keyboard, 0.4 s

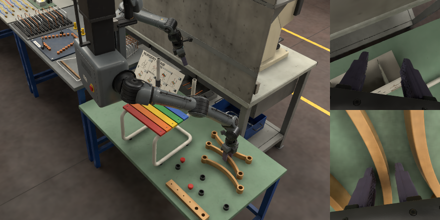R 429 1571 1371, 0 100 0, 82 0 57, 34. L 172 1269 1950, 37 93 4, 14 -1 -99, 55. Base. Camera 1593, 2 66 75, 100 -3 0

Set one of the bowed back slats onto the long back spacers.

R> x34
